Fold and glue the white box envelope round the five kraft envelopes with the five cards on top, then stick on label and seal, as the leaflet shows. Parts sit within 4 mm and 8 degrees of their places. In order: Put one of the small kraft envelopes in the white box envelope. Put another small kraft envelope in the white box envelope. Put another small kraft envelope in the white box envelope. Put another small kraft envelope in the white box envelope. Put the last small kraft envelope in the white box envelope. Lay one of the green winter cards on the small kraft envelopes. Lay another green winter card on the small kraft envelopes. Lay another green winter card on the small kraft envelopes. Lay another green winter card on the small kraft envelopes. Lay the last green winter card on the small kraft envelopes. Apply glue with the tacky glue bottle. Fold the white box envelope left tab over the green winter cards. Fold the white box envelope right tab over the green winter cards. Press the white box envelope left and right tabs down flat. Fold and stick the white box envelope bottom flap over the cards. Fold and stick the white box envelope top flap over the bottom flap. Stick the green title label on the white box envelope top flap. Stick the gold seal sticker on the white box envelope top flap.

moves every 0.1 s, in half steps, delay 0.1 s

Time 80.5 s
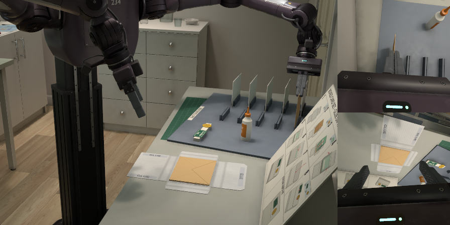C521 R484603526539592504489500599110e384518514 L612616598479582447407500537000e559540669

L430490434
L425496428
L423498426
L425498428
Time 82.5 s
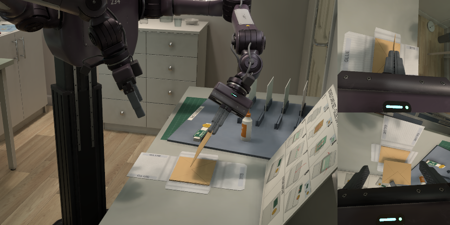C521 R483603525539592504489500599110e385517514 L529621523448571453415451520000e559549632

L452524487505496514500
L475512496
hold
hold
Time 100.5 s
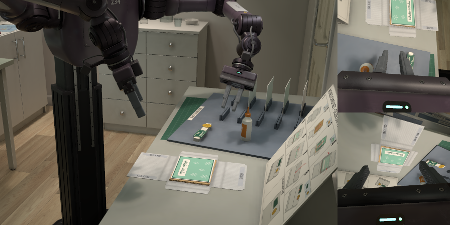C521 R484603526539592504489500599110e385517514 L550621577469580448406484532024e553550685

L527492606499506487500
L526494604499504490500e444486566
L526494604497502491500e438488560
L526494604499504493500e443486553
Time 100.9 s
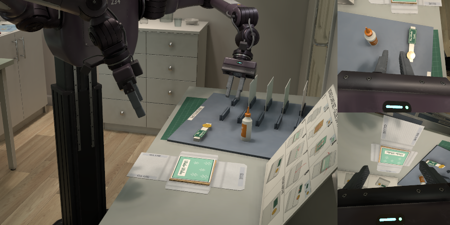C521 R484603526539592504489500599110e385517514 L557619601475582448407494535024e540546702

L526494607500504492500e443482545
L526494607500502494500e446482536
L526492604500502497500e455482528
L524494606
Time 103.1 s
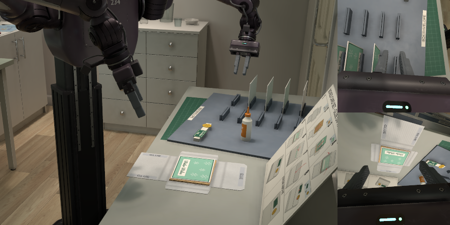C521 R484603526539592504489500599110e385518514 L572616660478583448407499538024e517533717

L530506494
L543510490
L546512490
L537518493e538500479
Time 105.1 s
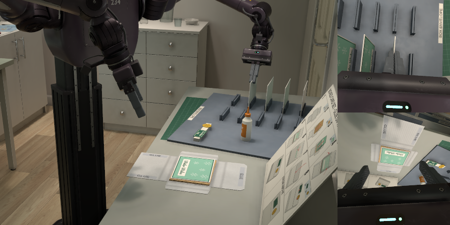C521 R484603526539592504489500599110e385518514 L584623657479583448407500538001e529534710

L477458458500498506500
L466472431501498507500
L457486412502496511500
L451490403501496513500e519526491
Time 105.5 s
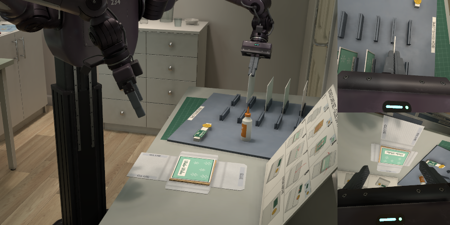C521 R484603526539592504489500599110e385518514 L580615649477582448407496536001e528534711

L453490402502496511500e524530488
L451490403502496511500
L450492405502496511500
L451492403502496511500
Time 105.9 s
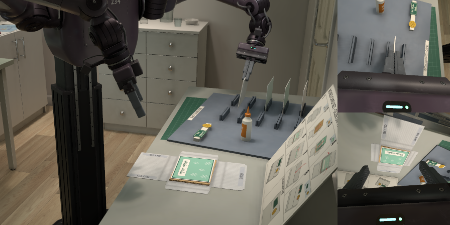C521 R484603525539592504489500599110e385517514 L570613627470581449407487533001e532539709

L451492403501496513500
L451494403501498513500
L451496403501498510500
L451498403502496511500
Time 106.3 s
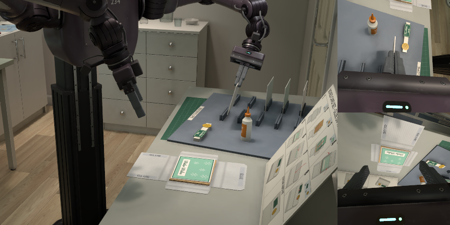C521 R484603525539592504489500599110e385517514 L560612606464579450408477531001e541543702

L453500405502496511500
L453504405504496510500
L453508405504496510500
L453512405502496511500
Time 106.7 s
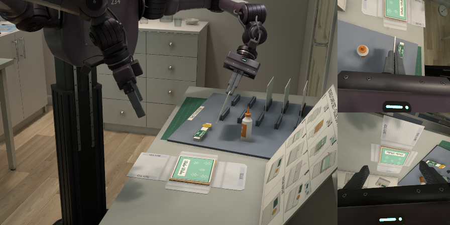C521 R484603525539592504489500599110e385517514 L550613584459577451409469527001e551549689

L451514406502496511500
L451516406504496510500e529526410
L453518405504498510500
L454518406502498511500
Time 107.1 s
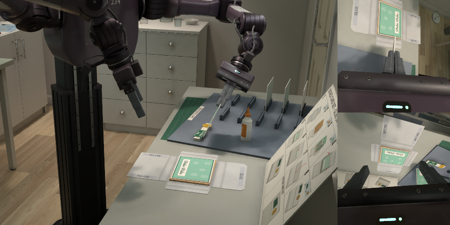C521 R484603525539592504489500599110e385517514 L540616563453574452412460524001e558556671

L452518408502496511500
L452518408504496510500
L452518408504496510500
L455518411504496510500
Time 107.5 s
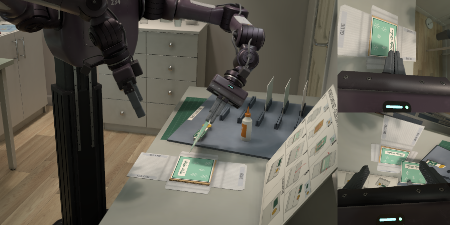C521 R484603525539592504489500599110e385517514 L530621542448571453415451521001e560562650

L458518416504498510500
L466514431504498507500
L476508451503498506500
L487502477
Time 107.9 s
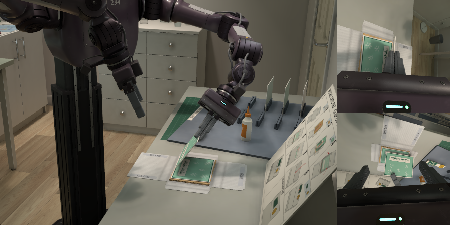C521 R483603525539592504489500599110e385517514 L522625523443569455419444518001e557567630

L496498496
L500498503
hold
hold
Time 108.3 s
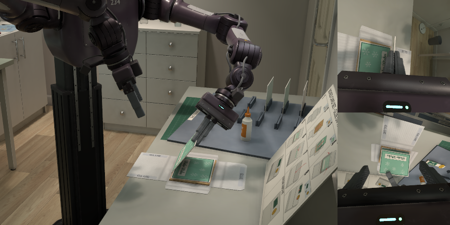C521 R483603525539592504489500599110e385517514 L520625520442568455419443517001e555567627

hold
L500498503
L503498503
hold
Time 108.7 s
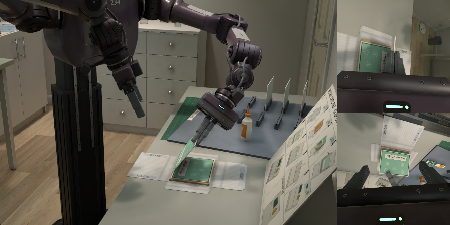C521 R483603525539592504489500599110e385517514 L520626520443568455419443517001e556567627

hold
hold
L497504500
L497510500
L497514500
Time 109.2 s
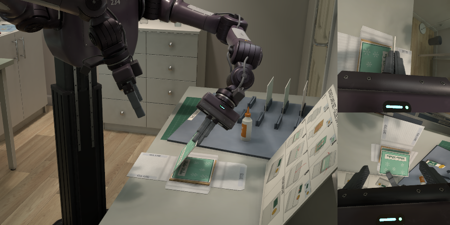C521 R483603525539592504489500599110e385517514 L521626520443568455419443517001e555567627

L497514500500500500523
L499508501
hold
hold
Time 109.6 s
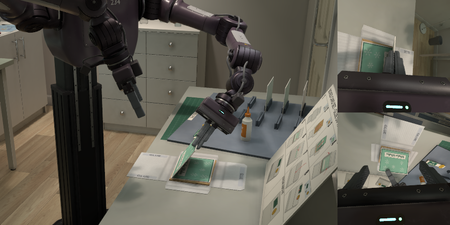C521 R483603525539592504489500599110e385517514 L520629519442568455419443517001e555568626

hold
hold
L500502503
L513510499
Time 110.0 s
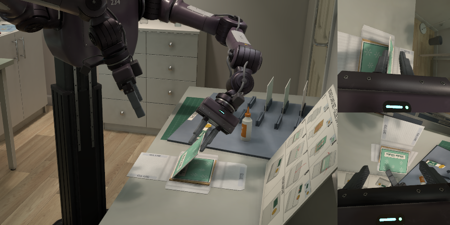C521 R483603525539592504489500599110e385517514 L521629520442568455419443517024e555568626

L524518497
L530526494
L530532494
L526534495
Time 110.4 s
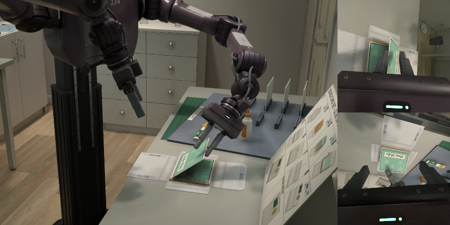C521 R483603525539592504489500599110e385517514 L525633519442568455419443517024e554569624

L520534498
L513532499
L508528500
L506524500
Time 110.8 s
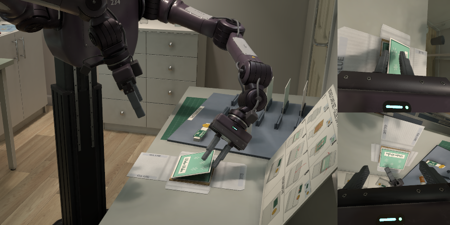C521 R483603525539592504489500599110e385517514 L530641517442568455420443517024e552570620

L501522501
L497514503
L494504503
L494498503
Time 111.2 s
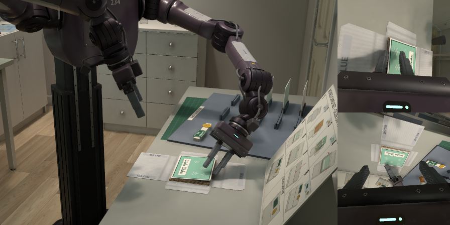C521 R483603525539592504489500599110e385517514 L531646517442568455419443517024e551572619

hold
L504496502
L511494500
L513488499
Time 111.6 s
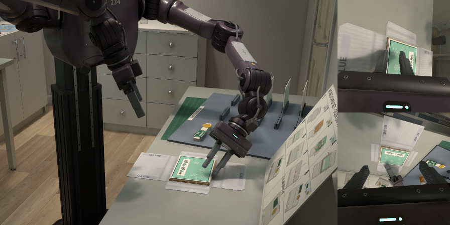C521 R483603525539592504489500599110e385517514 L531645517442568455419443517024e551572619

L510482499
hold
L500494503
hold
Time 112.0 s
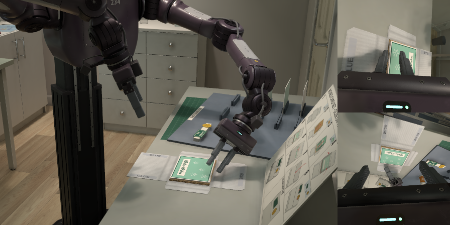C521 R483603525539592504489500599110e385517514 L533643517443568455419443517024e551570618

hold
hold
L498478507500500497500
L501456518499500496500
L510448548495502491500
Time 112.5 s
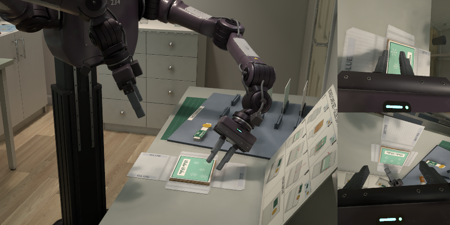C521 R483603525539592504489500599110e385517514 L533640517443569455419444517024e552570619

L516454578493504487500
L521458596492504483500
L523462601492506480500
L525466603492506480500
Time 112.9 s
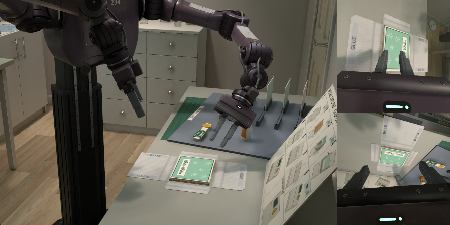C521 R483603526539592504489500599110e384517514 L537630534450572452413455522024e559565638

L525468600494506481500
L526470601494506481500
L532474602494506481500
L534480602495506480500
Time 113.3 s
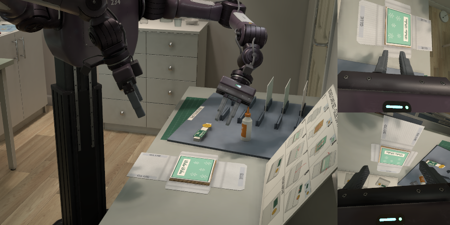C521 R484603525539592504489500599110e385517514 L543624557460577450409470527024e560559662

L537482602495508480500
L542486601496508481500
L543490599496506481500
L545492598498504486500
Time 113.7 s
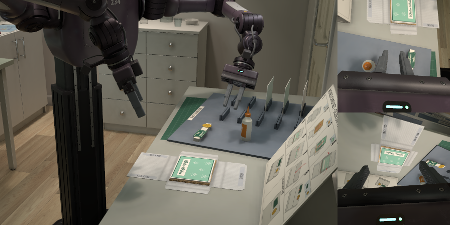C521 R484603526539592504489500599110e385517514 L552620579469580449407485533024e553552684

L545492598498504489500
L545494598499504490500
L544494601499504490500
L546494599497504491500e457484542
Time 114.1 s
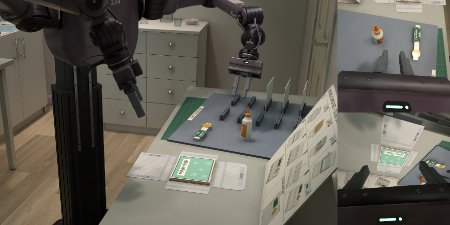C521 R484603526539592504489500599110e385517514 L563619601475582448407494536024e543545699

L545494598499502493500
L545494598500502494500
L543494599
L543492599500500497500
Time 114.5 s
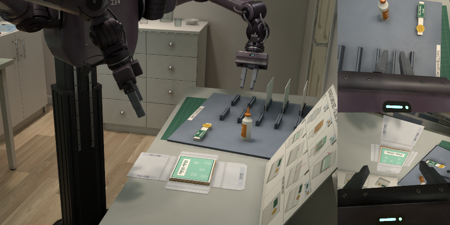C521 R484603526539592504489500599110e385518514 L573618623478582448407500537024e534540708

L543492596e487488507
L542494595e497490500
L539494592e506492492
L531496575
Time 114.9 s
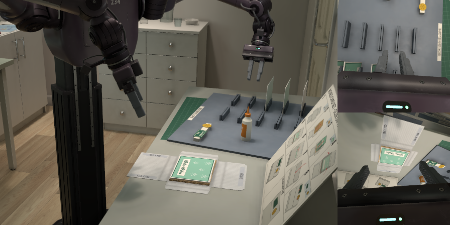C521 R484603526539592504489500599110e385517514 L583617644479582447407500537024e530537710

L521496552
L509496527
hold
L497498500
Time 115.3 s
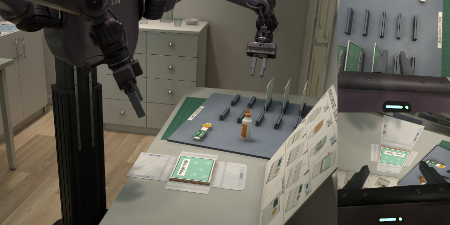C521 R484603526539592504489500599110e385517514 L587616654479582447407500537024e530535709

hold
hold
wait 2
L496498498
hold
